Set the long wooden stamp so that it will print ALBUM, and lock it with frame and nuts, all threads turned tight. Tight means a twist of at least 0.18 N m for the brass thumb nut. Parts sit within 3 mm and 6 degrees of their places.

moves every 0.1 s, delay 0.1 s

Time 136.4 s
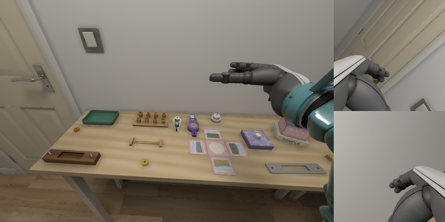C535 R534524318424507565565506576096t515488623i521606624m504606625e593581262 L413492312530510595595490471096t515512623i521394624m504394625e368529244 E514535

hold
R500497499e490503501 L500497499e500498501
R499489498e475504500 L499490498e500491500
R499480498501500500500e466499497 L499481497e499482497
R499474498e463492497 L499475497501500500500e499473492
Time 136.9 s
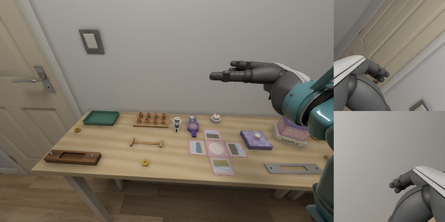C535 R534523319424507565565505576096t515488623i521606624m504606625e584585264 L413492313530509595595490471096t515512623i521394624m504394625e368529245 E514535

R501473500e464488498 L500473499e500469488
R501477501e469486496 L501476501e500471491
R500481501e471487494 L501480502e500474495
R500486502e471490491 L501484502e499480499
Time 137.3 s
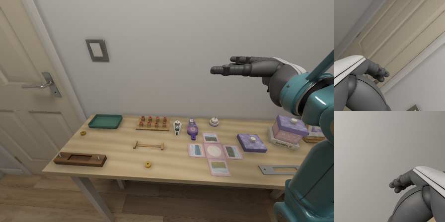C535 R536522323424507565565505576096t515488623i521606624m504606625e574589267 L414491317530509595595490471096t515512623i521394624m504394625e369527246 E514535

R500493503499500500500e472495489 L500492503499500500500e499489504
R500499502e481500493
hold
hold
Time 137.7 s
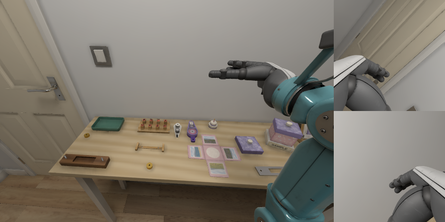C535 R536525326424508565565506576096t515488623i521606624m504606625e564593265 L415493320530510595595490471096t515512623i521394624m504394625e369527249 E514535

hold
L500499499
B501503501
B503512503
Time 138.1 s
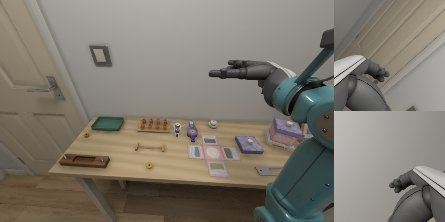C535 R536525326424508565565506576096t515488623i521606624m504606625e564592266 L415493320530510595595490471096t515512623i521394624m504394625e369527248 E514535

L499501501 B505522506
B507533510
B509542512
B511549514
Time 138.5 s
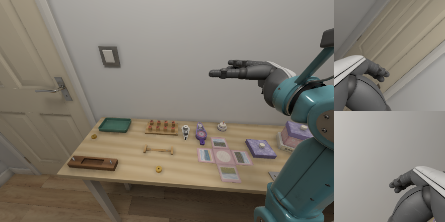C535 R536525326424507565565506576096t515488623i521606624m504606625e564592266 L415493320530510595595490471096t515512623i521394624m504394625e368527248 E514535

B512555516
B512560517
B513562518
B514563518
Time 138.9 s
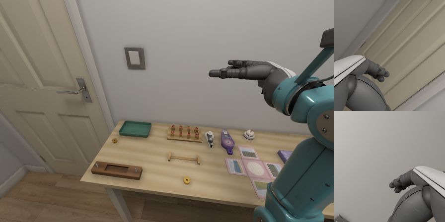C535 R536525326424508565565506576096t515488623i521606624m504606625e564592266 L415493320530510595595490471096t515512623i521394624m504394625e369527248 E514535

B514563518
B513561518
B512556517
B510550514
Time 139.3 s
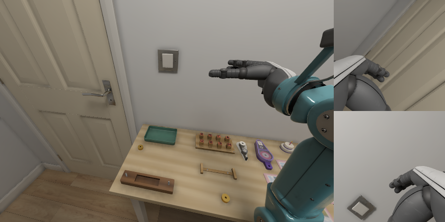C535 R536525326424508565565506576096t515488623i521606624m504606625e564592265 L415493320530510595595490471096t515512623i521394624m504394625e369527248 E514535

B509543512
B508535510
B506526508
B503515505
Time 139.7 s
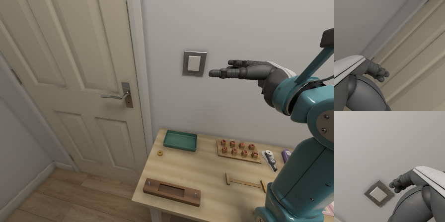C535 R536525326424508565565506576096t515488623i521606624m504606625e566592264 L415493320530510595595490471096t515512623i521394624m504394625e371527248 E514535

hold
hold
hold
hold
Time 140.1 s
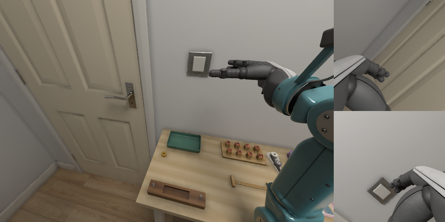C535 R536525326424507565565506576096t515488623i521606624m504606625e564592266 L415493320530510595595490471096t515512623i521394624m504394625e368527248 E514535

hold
hold
hold
hold
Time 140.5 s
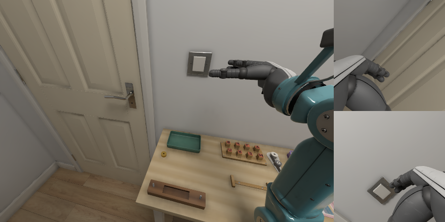C535 R536525326424508565565506576096t515488623i521606624m504606625e564592265 L415493320530510595595490471096t515512623i521394624m504394625e369527248 E514535

hold
E490504
E465513
E435524
E416532
E417532
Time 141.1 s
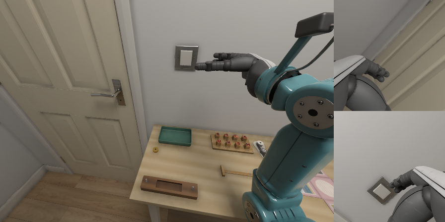C539 R518523331414508551551506586096t515488623i521606624m504606625e556591276 L400491305514510599599490487096t515512623i521394624m504394625e367525226 E504539

E440523
hold
hold
hold
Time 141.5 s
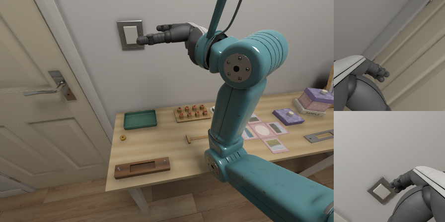C544 R491521333404508528528506596096t515488623i521606624m504606625e541588289 L383489278489510599599490512096t515512623i521394624m504394625e370523194 E489544

hold
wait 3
Rm500497500
Ri498500500m500480498
Ri496500500m500453483
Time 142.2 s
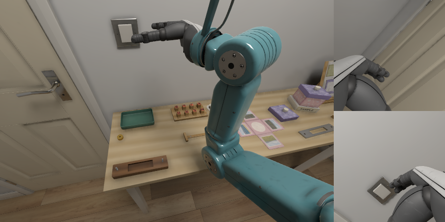C545 R490521333404508527527506596096t515488623i521606624m504605625e541588290 L382489277488510599599490513096t515512623i521394624m504394625e371523192 E489544

Ri495500500m502444459
Rm502459454
Ri498500500m502483466
hold
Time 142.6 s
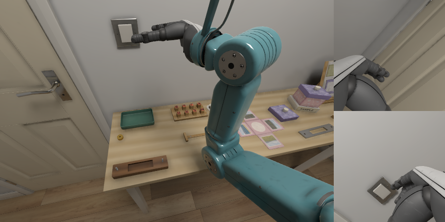C545 R490521333404508527527506596071t515488623i516604624m506544579e541588290 L382489277488510599599490513096t515512623i521394624m504394625e371523192 E489544

hold
R500509500499499499500t500501500i499499500e511504500
R501520501497499497500t500506501i499493501m500500499e524508500
R502532502494498495500t500511501i500489501e538510500
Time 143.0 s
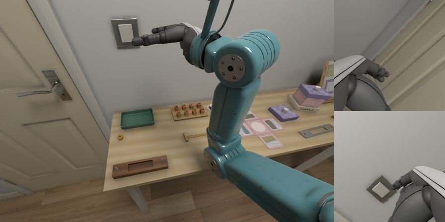C545 R490525333404510526527507596068t515490623i515603625m506544575e546590290 L382489277488510599599490513096t515512623i521394624m504394625e371523193 E489544

R504541503492496493500t500515501i500486501e550508500
R507549505491495489500t500513500i500487500e557504500
R511553508489494486500t500512500i500487500e548502497
R517552512489493483500t500513500i500488500e537500496
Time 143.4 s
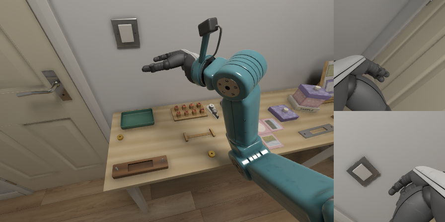C545 R493545335405527517522517596044t515506624i515586625m506544574e567592289 L382489277488510599599490513096t515512623i521394624m504394625e371523193 E489544

R522549516489492481500t500514500i500487500
R529542520491491478500t500512500i500488500
R535534525493491476500t500509500i500493500
R541523529495490475500t500507500i500495500
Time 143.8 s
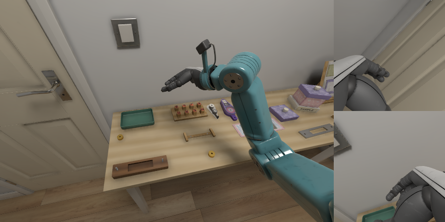C545 R506565343418557500517524596022t515520624i515572625m506544574e580588290 L382489277488510599599490513096t515512623i521394624m504394625e371523192 E489544

R544514531497489474500t500502500i500496500
R546506531500488473500t500503500i500497500
R546503531503488473500t501507499i501492499m500500499
R546508530505487474500t500501500i500499500m500500501
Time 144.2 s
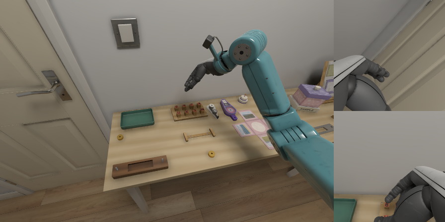C545 R526570356447584487508520598016t515525624i516568625m506544574e588573297 L382489277488510599599490513096t515512623i521394624m504394625e371523192 E489544

R544516529507487475500t500506499i500494499m500500499
R539526526508487477500t499498500i499503500m500500501
R532535522509487480500
R523542515509488483500
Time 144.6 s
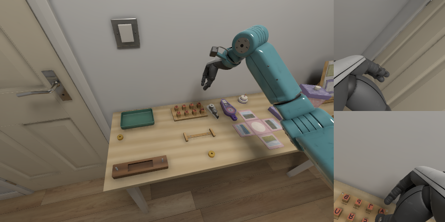C545 R545581367480597490494509599013t515527624i515567625m506543574e594568297 L382489277488510599599490513096t515512623i521394624m504394625e371523192 E489544

R515544509508490486500
R508539505507492490500
R504531503505494493500
R501523501504496495500
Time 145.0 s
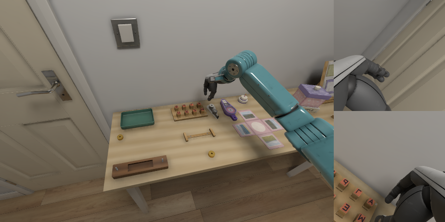C545 R550598370497600498482502598016t515525624i515568625m506544575e597573292 L382489277488510599599490513096t515512623i521394624m504394625e371523192 E489544

R500516500
R499508499501499499500
hold
R500500500
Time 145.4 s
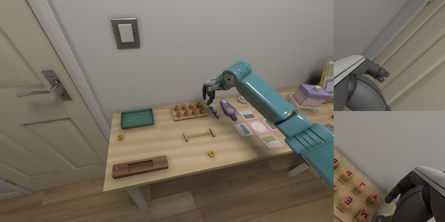C545 R550602370500600500480500598016t515525624i515568625m506543575e597575291 L382489277488510599599490513096t515512623i521394624m504394625e371523192 E489544

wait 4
R500500501
hold
hold
R500500500
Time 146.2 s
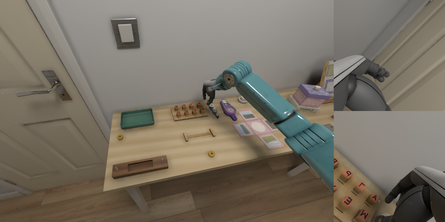C545 R550602370500600500480500598016t515525624i515568625m506544575e597575291 L382489277488510599599490513096t515512623i521394624m504394625e371523192 E489544

hold
R500502500
R498509498
R495518496
R493525496
R492528496500501500500t500502500i500499500
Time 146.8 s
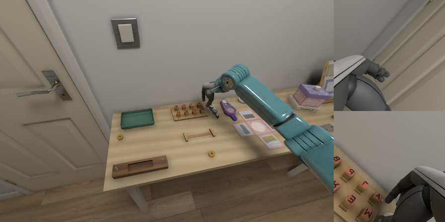C545 R549608369500600500480500598016t515525624i515568625m506543575e596578289 L382489277488510599599490513096t515512623i521394624m504394625e371523192 E489544

R495524497
R499517499t501506499i501495499m500500498
R500508500t500504500i500497500m500500499
R500503500i500497500
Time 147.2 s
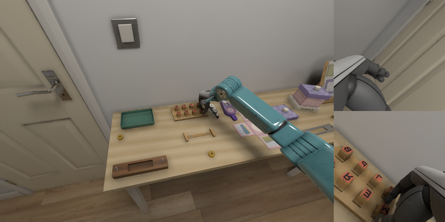C545 R547617368500600500481500598011t515529624i516565625m506543574e595581287 L382489277488510599599490513096t515512623i521394624m504394625e371523192 E489544

Rt499502501m500500501
Rt500503501i500497501
Rt500504500
Rt500505500i500496500
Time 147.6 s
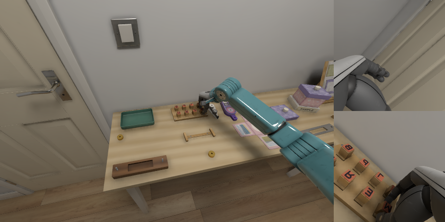C545 R547617368500600500481500598007t515531625i516563626m506543574e595581287 L382489277488510599599490513096t515512623i521394624m504394625e371523192 E489544

Rt500501499
Rt501507498i501492498m500500499
Rt501513496i502487496m500500497
Rt502517494i503484494
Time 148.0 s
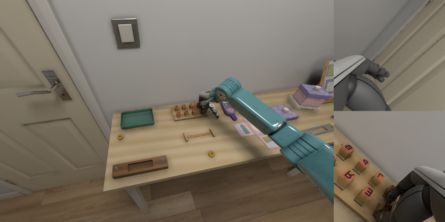C545 R547617368500600500481500598005t515532624i516561626m506543574e596581287 L382489277488510599599490513096t515512623i521394624m504394625e371523192 E489544

Rm500500497
R500498500m500500497
R500490500t501516495m500500497
R499480500500499500500i501484494m500500497
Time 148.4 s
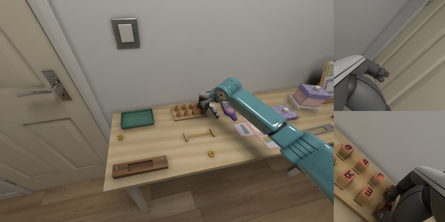C545 R547616368500600500481500598004t515534624i517561625m506544570e596581288 L382489277488510599599490513096t515512623i521394624m504394625e371523192 E489544

R497472498500497500500
R494468494500492500500t502516495i502484495m500500497
R481471482500481500500
R467476469500470500500
